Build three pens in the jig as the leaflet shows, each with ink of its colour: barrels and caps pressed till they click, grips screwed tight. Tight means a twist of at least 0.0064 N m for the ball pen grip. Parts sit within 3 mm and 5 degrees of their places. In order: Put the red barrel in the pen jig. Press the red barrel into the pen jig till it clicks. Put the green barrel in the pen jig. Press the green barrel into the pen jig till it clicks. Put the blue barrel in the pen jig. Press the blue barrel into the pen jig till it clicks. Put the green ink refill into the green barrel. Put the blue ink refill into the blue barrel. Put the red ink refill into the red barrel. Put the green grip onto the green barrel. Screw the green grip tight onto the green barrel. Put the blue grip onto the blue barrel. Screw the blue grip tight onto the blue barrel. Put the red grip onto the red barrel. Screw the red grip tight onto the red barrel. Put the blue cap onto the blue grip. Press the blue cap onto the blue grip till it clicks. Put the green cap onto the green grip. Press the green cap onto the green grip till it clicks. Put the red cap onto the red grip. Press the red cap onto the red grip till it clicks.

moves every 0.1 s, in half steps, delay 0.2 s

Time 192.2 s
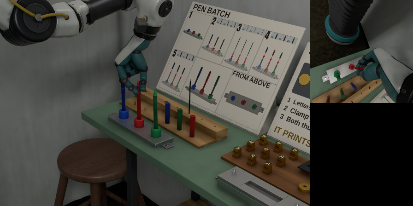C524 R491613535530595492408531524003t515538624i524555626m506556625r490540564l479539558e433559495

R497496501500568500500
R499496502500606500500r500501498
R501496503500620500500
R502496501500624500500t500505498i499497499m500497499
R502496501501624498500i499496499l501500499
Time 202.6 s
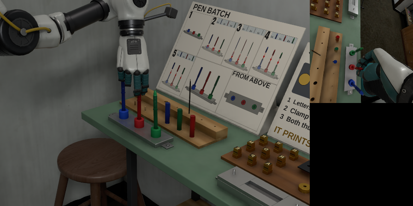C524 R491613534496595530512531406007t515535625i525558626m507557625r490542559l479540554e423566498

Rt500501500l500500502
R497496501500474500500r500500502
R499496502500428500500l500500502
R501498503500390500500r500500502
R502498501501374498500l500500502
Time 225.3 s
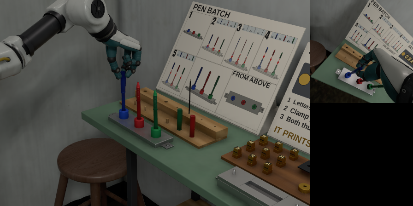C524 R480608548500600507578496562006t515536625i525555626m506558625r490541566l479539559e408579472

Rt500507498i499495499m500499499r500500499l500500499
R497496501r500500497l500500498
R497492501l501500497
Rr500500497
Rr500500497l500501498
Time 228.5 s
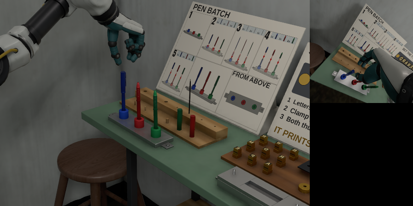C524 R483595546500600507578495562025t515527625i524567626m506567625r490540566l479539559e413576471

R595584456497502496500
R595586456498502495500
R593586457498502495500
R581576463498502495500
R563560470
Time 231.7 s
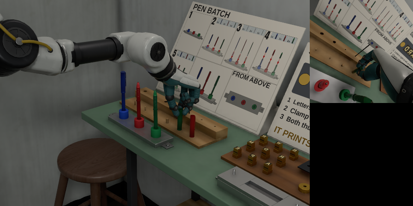C524 R517627531504600503580495560004t515538624i524556626m506558625r490540564l479539558e428568474

R490430493t501510497l500500498
R479414488i499494498r499500497l500500498
R465402479
R452386471500498500500m500494497r500501497l500501498
R445380466
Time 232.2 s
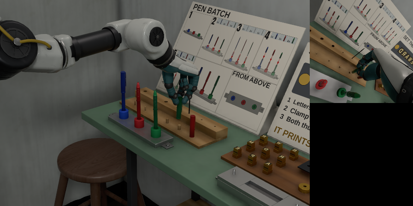C524 R515617530504600503580495560003t515539624i524555625m506558626r491540560l479539554e428567468

R442378464500496500500
R449410472r499501499l500501499
R460458481
R474496490
Rr500501499l500501499
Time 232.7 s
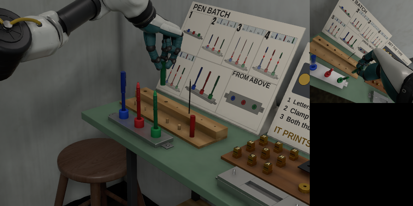C524 R504591522506600503578494562002t515539624i524554626m506558625r490541557l479541552e433555442

hold
R499496502499498502500
hold
hold
R496514498
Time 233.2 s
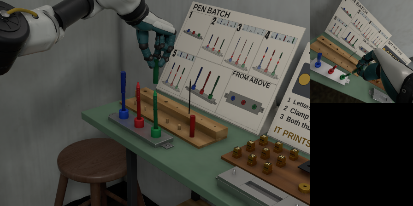C524 R501591521504600503578495562002t515539624i524554626m506558625r490542556l478542551e434551438

R493528497
R492534498
R495526502501500498500
R497520501
R497520501502500496500
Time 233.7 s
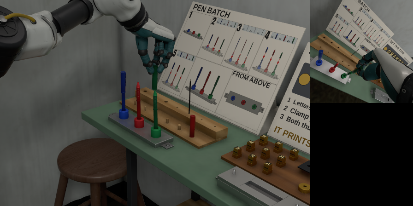C524 R500595520504600503578495562002t515539624i524554626m506558625r490542556l478542551e432554438

R496524498502500496500
R496532498503502495500
R496540498
R499536502
R499528502
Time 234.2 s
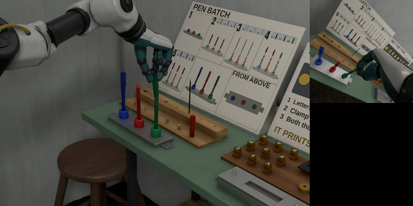C524 R500601520507600505578492562002t515538624i524554625m506558625r490542556l478542551e428558439

R497520501
R497512501
Rt500510497r500501500
hold
R498496499
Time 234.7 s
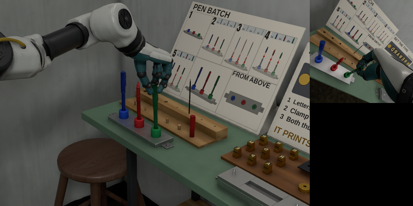C524 R500608520507600505578491562002t515539624i524554625m506558625r490542556l478542551e424562442

hold
hold
Rt500505498i499498499m500497499
Rt500499500i500499500m500499500
Rt500498500i500502500m500502500
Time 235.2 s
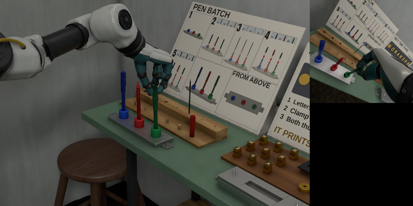C524 R500608520507600505578491562002t515539624i524554625m506558625r490543556l478542551e424562442

Rt500496500i500504500m500504500
Rt500490500i500508499m500510499r500499502l500499501
Ri501513500m500510499r500499504l501498505
Rt500494500i499510500l500499503
Ri499504500m500499500r500499506l501498506
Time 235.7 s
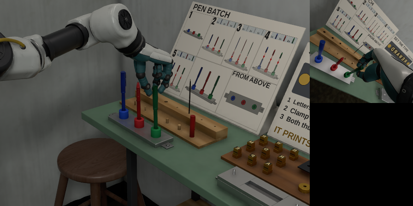C524 R500608520507600505578491562016t514532625i524560625m506565625r490542557l478542552e424562442

R497492501i499499500
R497484501i500498500r500499505
R497476501m500498500r500500502l500500502
R498470499r500500502
R495472491r500500501
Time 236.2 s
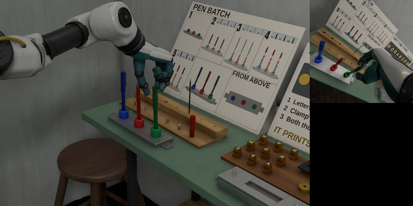C524 R500606520508600505578491562023t514528625i524566625m506566625r490541565l479539558e425562441

R492478483
R490488480
R492496485
R493504490
R496510498
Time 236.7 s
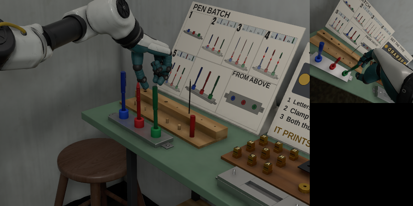C524 R499602517508600505578491562023t514528625i524566625m506565625r490541566l478539559e428555435

R499514497
R499516497
R500514496
R500516496
R502514496499500502500
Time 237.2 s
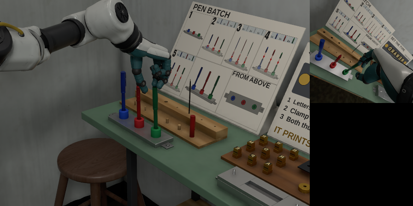C524 R498604516508600506578490562022t514528625i524564625m506565625r490541566l478539559e427555434

hold
Ri500502501
hold
Ri500503502
R499512497
R501508498
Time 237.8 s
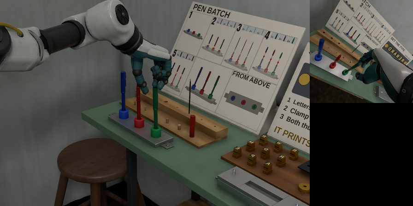C524 R499604516508599507578489562022t514528625i523564625m506565625r490541566l478539559e427555433

R502506501
R501502503
R498498504
R499494506
R503492512i501502500
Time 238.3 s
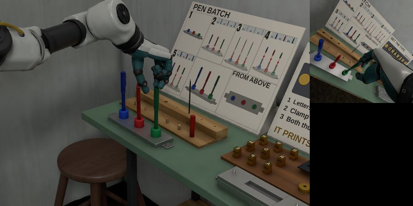C524 R499604516508599507578490562022t514528625i523565626m506565625r490541566l478539559e427555434

R509496519i501501500
R509504524i500499499
R506518520
R503524512
R500518504
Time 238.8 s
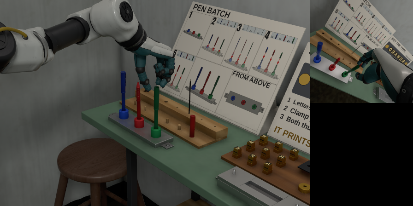C524 R501604519507600506578491562023t514528625i524567626m506565625r490541566l478539559e427558439

R499506502
hold
hold
Rt501506500i500495500m500496500
hold
Ri500495500m500496500
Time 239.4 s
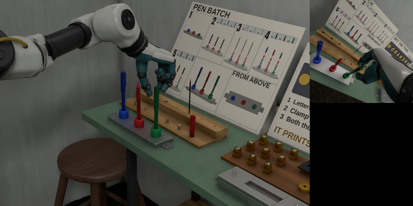C524 R501608520507600506578491562023t514528625i524566625m506565625r490541566l478539559e425562443

Rt500505500i500494500m500496500
Rt500505500m500496500
Ri500494500m500496500
Rt500505500i500494500m500495500
Rt500502499i500498499m500499500
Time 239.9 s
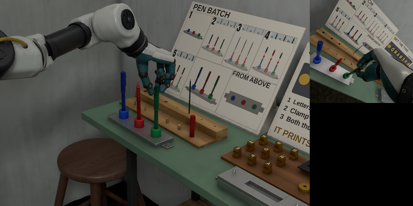C524 R501608520507600506578491562008t515536625i524558626m506559625r490541566l478539559e425562442

Rt500506498i499498499m500499499r500500499l500500499
Rr500500497l500500498
Ri499498499l501500497
R497494501t500504499m500498499r500500497
R499492502
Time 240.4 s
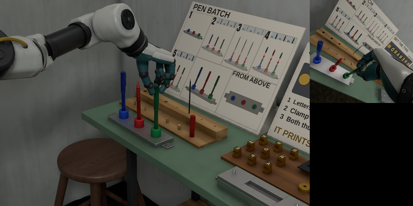C524 R501608520507600505578491562005t515537625i524556626m506559625r490541565l478539558e425562442

Rr500501498l500501498
hold
R497494501
hold
hold
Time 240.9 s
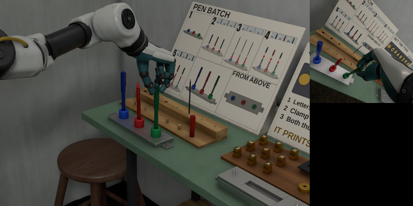C524 R501607520507600505578491562006t515537625i524556626m506559625r490541561l479540555e425562442

R497498501
R497500501
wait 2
Rt501504499i500499500
Rt500501500m500499500
Rt500499500i500501500m500501500
Rt500497500i500503500m500504500
Rt500495500i500505500m500506500
Rt500490500i500511500m500510500r500500502l500500502
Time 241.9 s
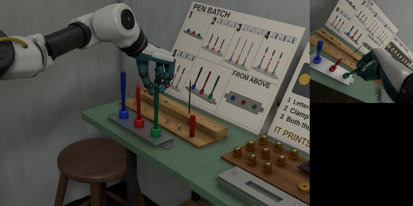C524 R501607520507600506578491562006t515536625i524556626m506559625r490541561l479540555e425562442

Rt500492500i500508500m500505500r500499503l500499503
Rr500498503
Rr500499503l500499503
hold
hold
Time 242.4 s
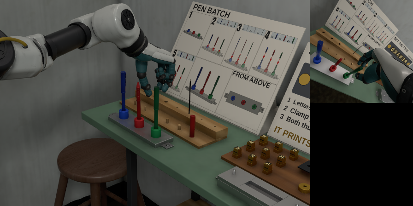C524 R501608520507600506578491562025t515527625i524567626m506568625r490540564l479539557e425562442

hold
R497492501
R497470501
R502444501r500500501
R519430502
R539440503499500502500
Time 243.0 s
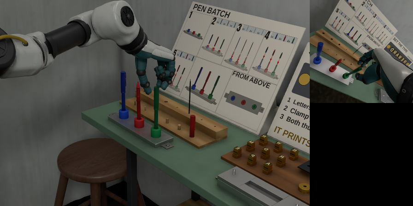C524 R501605520507600506578491562026t515526625i524567626m506567625r490540565l478539559e425561442

R558498503498502504500
R572562503
R575604504496502503500
R573606505497502501500
R557588506497502501500
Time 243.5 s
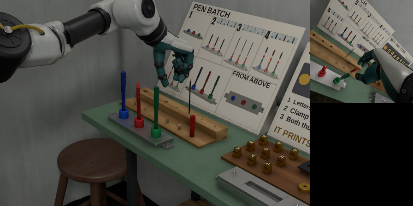C524 R513604520505600505579493561026t515526625i524567626m506567625r490540566l478539559e432559447

R540566503
R521536503
hold
hold
R496496498
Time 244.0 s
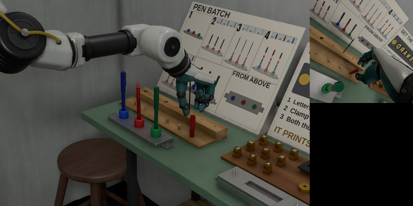C524 R525621522504600503579495560026t515526625i524567626m506567625r490540566l478539559e433563468

hold
hold
R496508498
R496520498
R496528498
R497524501
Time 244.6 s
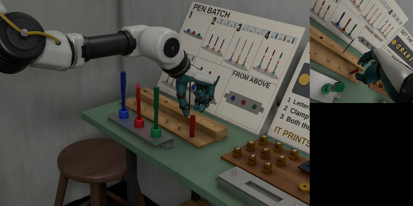C524 R525622521505600503579495560026t515526625i524567626m506567625r490540566l478539559e433563468

R497514501
hold
hold
hold
hold
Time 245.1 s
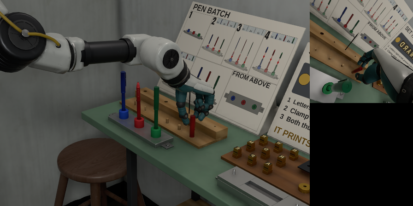C524 R525627521504600503579495560026t515526625i524567626m506567625r490540566l478539559e432564471

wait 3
Rt500507500i500494500m500495500
hold
Ri500493500m500495500
Rt500506500i500493500m500495500
Rt500505500i500493500m500495500
Rt500506500i499493500m500495500
Rt500506499i499493499m500495500
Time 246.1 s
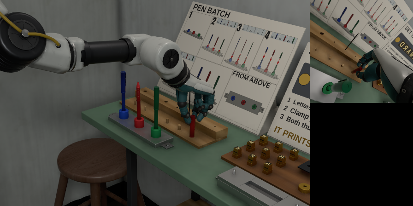C524 R525627521504600503579495560012t515534625i524559626m506561625r490540566l478539559e432564471

Rt500503499i499497499m500499500
R496496498t501508497i499496498m500498498r500500499
Rt502512496i499495498m500496497r500500497l501500498
Rt502513495i499494497m500495497
Rt501512496r500500497l501501497
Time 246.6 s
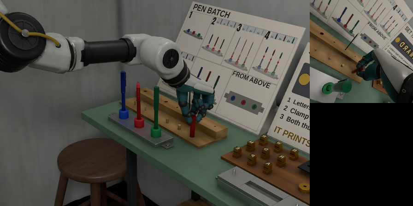C524 R525627521504600503579495560005t514536625i524554626m506558626r490540566l478539559e432564471

R497482501i498494498m500494498r500500497
R495456502t501510497l501500497
R485428504r500500497l500500498
R467410509
R447404519r499500497l500500498
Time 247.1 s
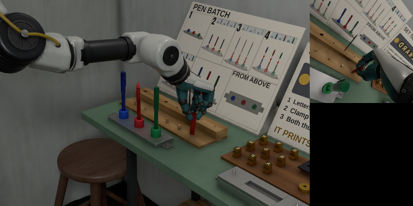C524 R524624521505600503580494560002t515538624i524554626m506558625r491540562l479540556e433563469

R425406529
R411410536501498503500r500501498l500501498
R403410537
R405412538
R409420535499498502500m499494497r499501499l500501499
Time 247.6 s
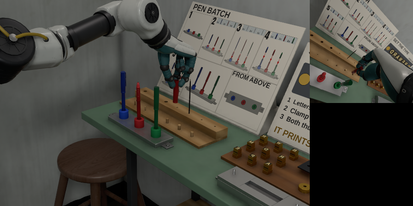C524 R511603526505600503579494560003t515538624i524553626m506557625r490540558l479540553e430563456

R424446531
R445484523
R469512514i499495498r500501499
R486514507
R495504502500498500500
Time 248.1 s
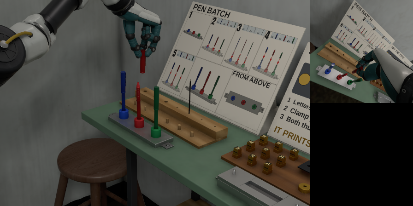C524 R492588533504600503579494561002t515538624i524553626m506557625r490541557l478541552e426566455

hold
hold
hold
hold
R498496504
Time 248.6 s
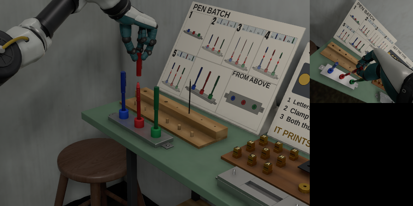C524 R490591534504600503578495562002t515538624i524553625m505557625r490542556l478541551e424568455

R498498504
hold
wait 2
R496512500
R491526500
R491534500
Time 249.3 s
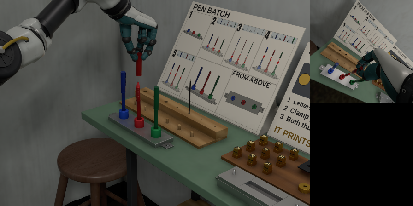C524 R490591534504600503578495562002t515538624i524553625m505557625r490542556l478541551e424568456

R494528499501500498500t500511496r500501499
R497520501502500496500
R497518501
R496522500501500494500
R492532498502500492500
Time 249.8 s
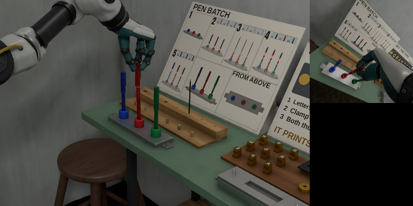C524 R489598534505600504578493562002t515538624i524553625m505557625r490543556l478541551e420570456

R494536499502500492500
R497532501t499507498i499497499m501496498
R499526502
R497520501r500500501
R496514500t500508498m500495498
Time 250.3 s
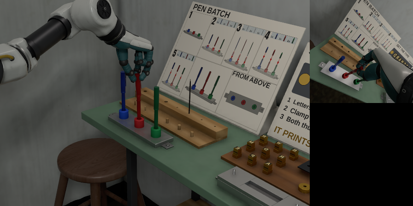C524 R489605534510599505578489562002t514538624i524553626m506558625r490543556l478541551e415573456

Rt501507498
R499498502
hold
hold
Rt501505498i499498499m500496498
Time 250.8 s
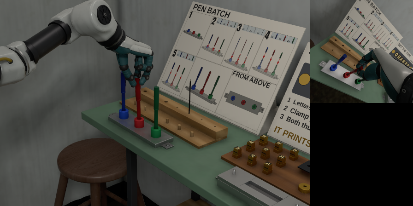C524 R489608534510599505578489562002t514538624i524553626m507558625r490543557l478541551e413574456

Rt500502500i500499500m500498500
R497496501t500499500i500501500m500501500
Rt500497500i500503500m500503500
Rt500495500i500505500m500505500
Rt500491500i500513500m500510500r500500503l500499501
Ri500513499m500510499r500500504l501498505
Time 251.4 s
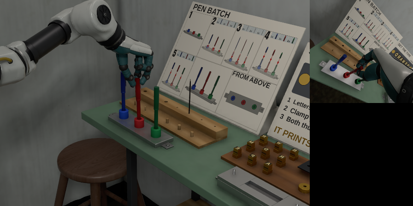C524 R489608534510599505578489562007t514536624i525555626m507561625r490543557l478541551e413574456

Rt501495500i499508500m500503500r500499503l500499504
Ri499501500m500498500r500497504l500499503
Rt501500500m500496500r500498505l500500502
R499496502
R499488502i500499500m500499500r500500502l501500502
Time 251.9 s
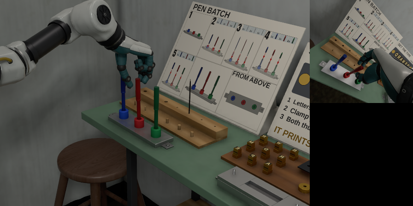C524 R489608534510599505578489562024t515528625i524567626m507567625r490541562l478540556e413574456

R497480501r500500502
R496472498l500500502
R495472496
R493476488
R490484480
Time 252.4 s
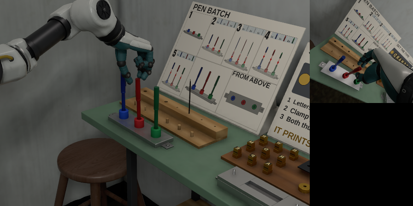C524 R489604534510599505578489562022t515528625i524565625m507566625r490540566l479539558e414574456

R490494478
R494500484
R494508493
R496510498
R498514499
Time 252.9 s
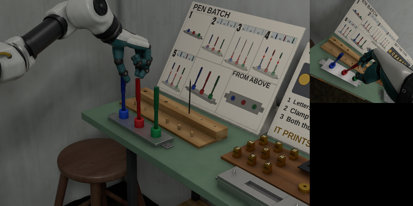C524 R487602530510599505578489562022t515528625i524565625m507566625r490540566l478540559e416571449

R501516498
R502516496
R502516496
hold
R501514498i500502501
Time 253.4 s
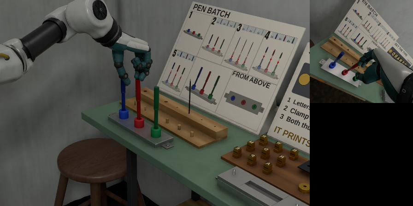C524 R487604530511599506577488562022t515528625i524564625m507566625r490540566l478540559e415571448

hold
hold
Ri500503501
R498512499
R500506500
R501502503
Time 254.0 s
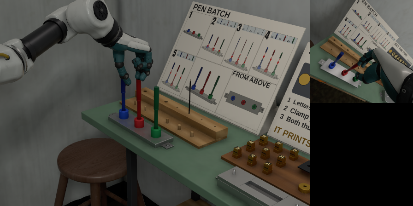C524 R488604530511599507577487562022t515528625i524564625m507566625r490540566l478540559e416571448

R501498503
R499494506
R502492510
R505492518
R509498524i500499500
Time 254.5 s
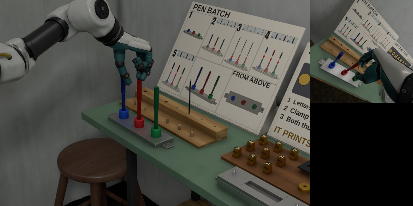C524 R488604530510599505578489562023t515528625i524566626m507566625r490540566l478540559e416571449

R507510523
R506522516
R501524507
R499514502
hold
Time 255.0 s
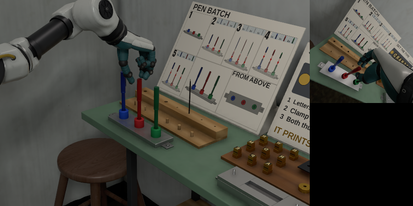C524 R490605534510599505578489562023t515528625i524566626m507566625r490540566l478540559e415573456

hold
hold
Rt500505500i500493500m500495500
hold
Rt500505500i500493499m500495500
Rt500505500i500493499m500495500
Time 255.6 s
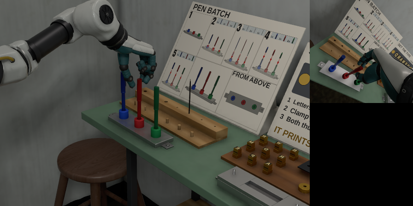C524 R490608534510599505578489562021t515529625i524565626m507565625r490540566l478540559e414574457

Rt500505500i500493500m500495500
Rt500505500i500495500m500495500
Rt500500499i500495500m500500499
Rt500505498i499498499m499497498r500500499
Ri499499499r500500497l501500498
